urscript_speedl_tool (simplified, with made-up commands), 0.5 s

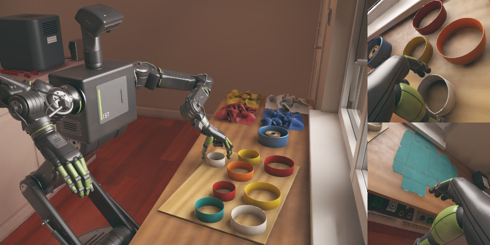R -290 492 796, 0 100 0, 87 0 -50, 96, tips 15 -12 123, 21 106 124, 4 106 125, -13 107 122, -28 104 102. L 127 684 1303, 0 100 -1, -100 0 -9, 87, tips 15 5 124, 24 -97 126, 6 -98 126, -10 -40 66, -21 -39 60. Base. Camera 728, 0 38 92, 100 1 0

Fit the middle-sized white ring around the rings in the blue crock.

right: speedl(in_tool([0.000, 0.000, 0.000, 0.00, 0.00, 0.00]), a=5)
right: rq_move(0)
right: set_thumb([0.000, 0.000, 0.000])
right: set_index([0.000, 0.000, 0.000])
right: set_middle([0.000, 0.000, 0.000])
right: set_ring([0.000, 0.000, 0.000])
right: set_little([0.000, 0.000, 0.000])
left: speedl(in_tool([-0.001, -0.002, 0.003, 0.00, 0.00, 0.00]), a=5)
left: rq_move(110)
left: set_thumb([0.000, -0.028, 0.000])
left: set_index([0.000, 0.015, 0.000])
left: set_middle([0.000, 0.018, -0.002])
left: set_ring([0.000, 0.000, -0.004])
left: set_little([-0.001, 0.000, -0.006])
set_base([0.000, 0.000, 0.000])
